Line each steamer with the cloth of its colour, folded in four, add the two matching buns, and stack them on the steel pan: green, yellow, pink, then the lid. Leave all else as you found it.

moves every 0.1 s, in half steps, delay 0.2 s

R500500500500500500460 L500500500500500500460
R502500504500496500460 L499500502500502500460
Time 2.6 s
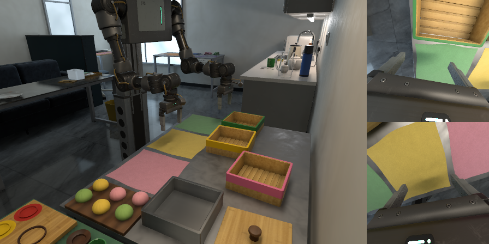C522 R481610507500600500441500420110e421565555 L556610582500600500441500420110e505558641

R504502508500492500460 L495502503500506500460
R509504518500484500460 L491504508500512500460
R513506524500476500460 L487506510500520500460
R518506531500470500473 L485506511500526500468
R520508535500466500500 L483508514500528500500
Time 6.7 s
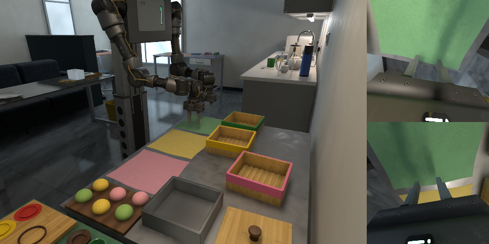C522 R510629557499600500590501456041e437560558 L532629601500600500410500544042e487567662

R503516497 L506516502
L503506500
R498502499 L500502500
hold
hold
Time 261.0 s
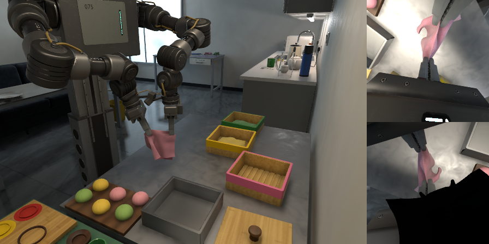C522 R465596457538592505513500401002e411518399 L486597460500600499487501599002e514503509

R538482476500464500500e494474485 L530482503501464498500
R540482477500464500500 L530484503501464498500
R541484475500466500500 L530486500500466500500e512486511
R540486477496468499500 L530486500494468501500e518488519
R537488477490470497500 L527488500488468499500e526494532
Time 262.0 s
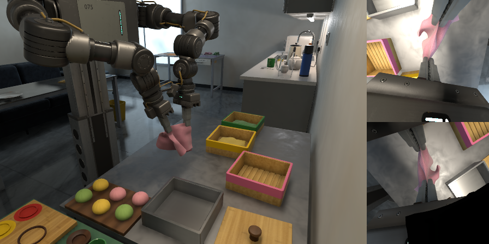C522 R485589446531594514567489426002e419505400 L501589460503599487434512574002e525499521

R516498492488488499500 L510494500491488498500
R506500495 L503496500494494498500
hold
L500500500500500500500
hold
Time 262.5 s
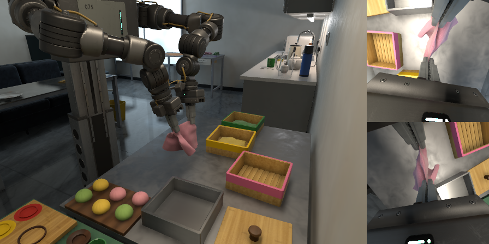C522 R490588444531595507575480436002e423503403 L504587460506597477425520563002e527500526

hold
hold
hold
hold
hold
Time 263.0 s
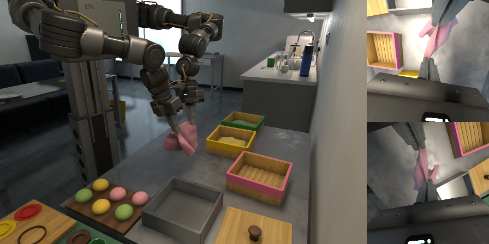C522 R490588444531595507575480436002e423503403 L504587460506597477425520563002e527500526

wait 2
B502500501
B511500506
B525500514
B539501522
L512508497 B548501527
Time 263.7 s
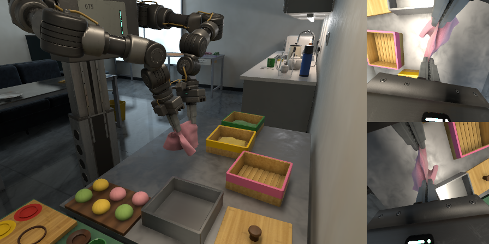C522 R497587443532595508576480438002e430503400 L510586459507597477424521561002e531500526

B554501529
B554501529
B550501528
R494496503499498499500 B540501523
B528501516
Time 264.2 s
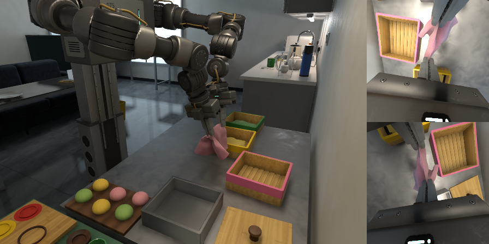C522 R529588437530595511582481447002e465503388 L541588455509597478418519553002e553500524

L494496503 B514500507
R493496501
hold
hold
hold
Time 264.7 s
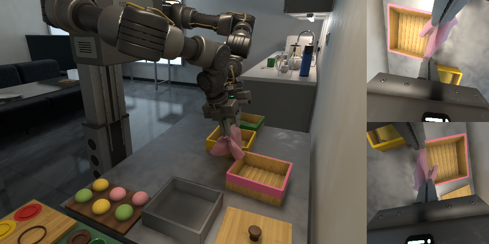C522 R535588437530595512584480449002e475503386 L546587455509597478416520551002e559500524

hold
hold
hold
hold
L497498500
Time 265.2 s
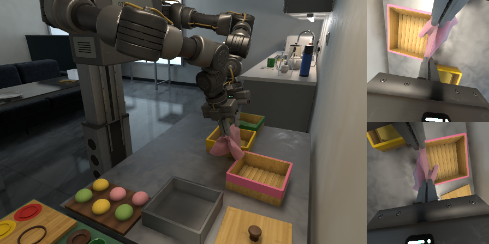C522 R535588437530595512584480449002e475503386 L547588455509597478417520551002e559500524

hold
hold
hold
hold
hold
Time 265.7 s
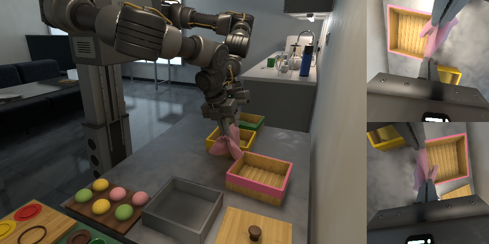C522 R535588437530595512584480449002e475503386 L546588455509597478417520551002e559500524

hold
hold
R510500496499500499500 L510500496499500499500
R521498490497500494500 L521498490497500494500
R538496479494500491500 L538496482494500491500
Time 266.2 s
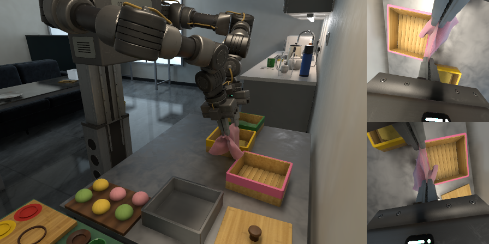C522 R536588436530595512584479449002e475503386 L547587454510597478417520551002e559500524

R553496471492500489500 L551496472492500489500
R562496466492500486500 L561496468492498486500
R564496465492500486500 L564496465490498484500
R564496462490500484500 L565496464490500484500
R564496462490498484500e511496514 L564498465490500484500e497496489
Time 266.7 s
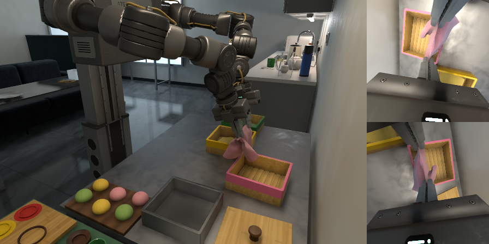C522 R549587429540591506581468451002e477503388 L561587447520594471419532549002e559500523

R564498462489500483500e513498516 L564496465489498483500e494500486
R565498461489500483500 L567496462489498483500
R567498459489500483500 L568498461489500483500
R568500458490500482500 L568500458490500482500
R568502458489500480500 L567502459489500480500
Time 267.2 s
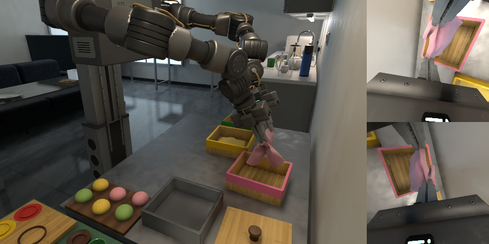C522 R569586418554584497575450456002e480503393 L580586436535586463425549545002e557501520

R565502458487500482500 L564502459487500482500
R562504461489500483500 L562502464489500483500
R557508466490502482500 L558506465489500483500e482518473
R550520471490502482500 L551520469489500483500
R541530473490500484500 L541528473489500483500
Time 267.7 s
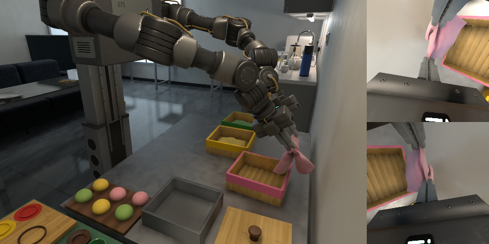C522 R584588409566575491566437460002e483509401 L595587427546577456433563540002e553506513

R528530480493500487500 L527530482492500486500
R516522490494500491500 L516524490496500490500
R506512497497500494500 L504512496
hold
hold
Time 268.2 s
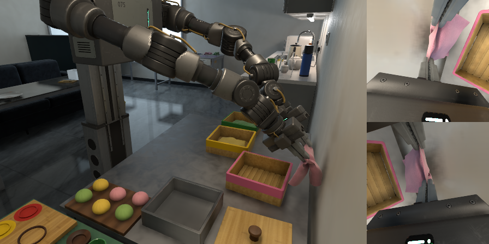C522 R591594405572568487560429464002e485518410 L602593423553569452440571536002e548513509

hold
hold
hold
hold
hold
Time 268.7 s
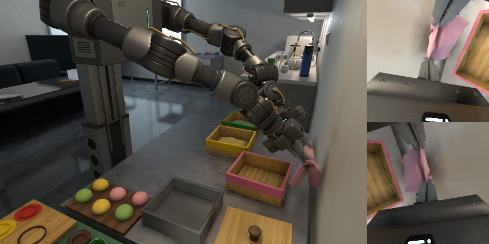C522 R591594405573567487560428464002e485518410 L602593423554569452440572536002e548513509

hold
hold
hold
hold
hold
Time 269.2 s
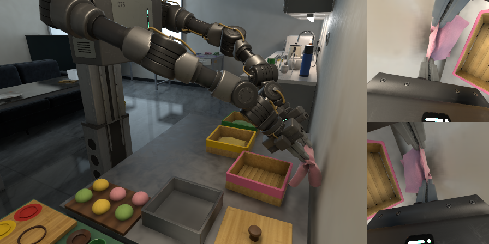C522 R591594405573567487560428464002e485518410 L602593423554569452440571536002e548513509

hold
R500504500 L500506500
R500512500 L500512500
R497522500 L499522501
R496530501499502501500 L497530503499500501500
R494534503500502503500 L494534503
R494530503 L494532506501500501500
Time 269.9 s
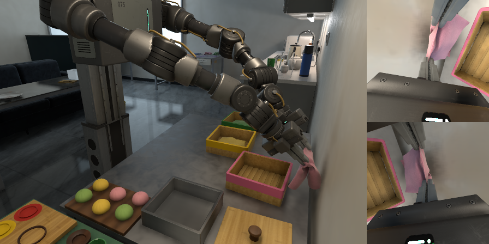C522 R591598405572568487560429464002e485521414 L602598423553569451440571536002e546517508

R490528504501500504500 L490528507503498503500
R487526507503500506500 L486526508503498506500
R479524510504500507500 L480522511504500507500
R473522515506500509500 L476520515506500509500
R472518517507500510500 L472518517507500510500
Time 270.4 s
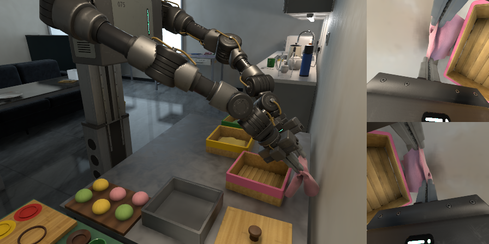C522 R588606407569571488563432462002e485526419 L599606425551573453437568537002e544521507

R470516518506500511500 L469518520507500510500
R469514517506500511500 L470514521506500511500
R469512520507500513500e497486477 L470512521507500513500e510490507
R467510518507500513500e499486479 L470510518507500513500e510488504
R467510518507500513500e496490482 L470510518508500511500
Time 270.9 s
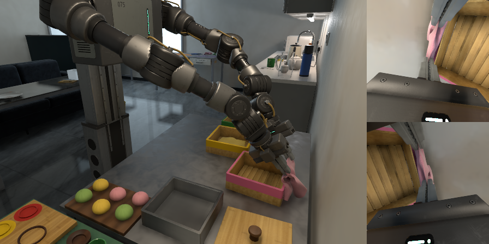C522 R580610411562578492569441459002e483524412 L591610430543580458430559541002e546520510

R469512517508500511500e496496487 L469512520508500511500
R470516518508500511500e500498494 L470514518507500513500
R470518518508500514500e501500501 L470518518508500514500
R472520517508500514500 L472520520508500514500
R472522517508500514500 L472520517508500514500
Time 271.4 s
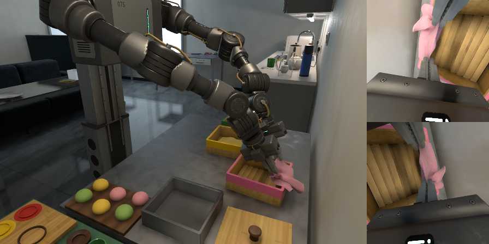C522 R572614416553585498575452455002e482522409 L583614435533587463424548545002e547519512

R472522517508500514500 L472522517510500513500
R473518515507500513500 L473520515508500511500
R472518517506500511500 L473520515507500510500
R472520517506500511500 L473518518506500511500
R472520517506500511500 L473518518506500511500
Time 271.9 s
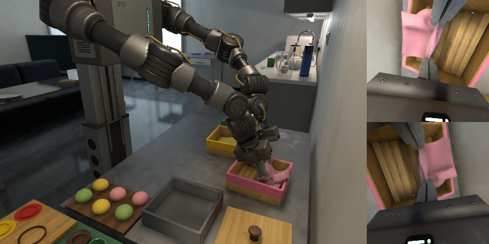C522 R564619420543590504580464452002e482524410 L575619439523592470420536548002e546521511

R473518518506500509500 L473520518507500510500
R473520515506500509500 L472520517507500510500
R473522513506500511500 L474520514506500509500
R476522515506500511500 L477522514506500509500
R477522514506500509500 L477524517506500509500
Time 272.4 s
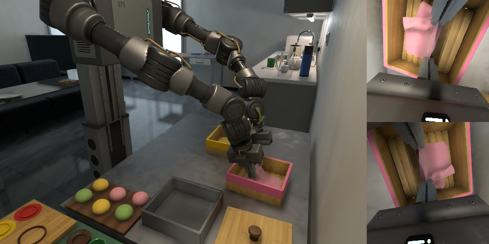C522 R557625425534594509583475450002e481526412 L568624443515596475417526549002e545524511

R480522514504500507500 L480522514506500509500
R486518508503500506500 L484516507504500507500
R489512506 L490512504
R493506501501500501500 L494506503501500501500
hold
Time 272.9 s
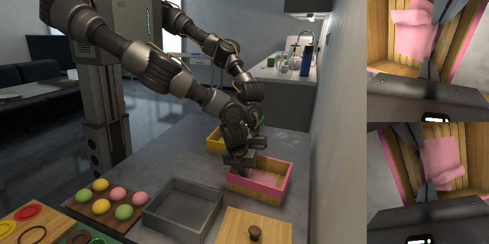C522 R553630427529595512584481449002e481529415 L564629446508597478415519550002e542527510

hold
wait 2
R500502500500500503513 L500500500501500501514
R500500500501500504500
R499500501503500506500 L501498501503500506500
R499500501504500507500 L500496500504502507500
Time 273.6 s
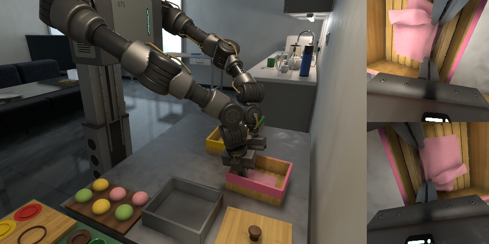C522 R552630427528595513584482449011e482529416 L563630446508597479415517550006e542527509

R499500501506500509500e517500554 L499496499504502507500
R499498501506500509500 L499498501504500507500
R501494501 L500496500503500506500
R501496501501500504500 L500496500503500503500
R501498499 L500498500
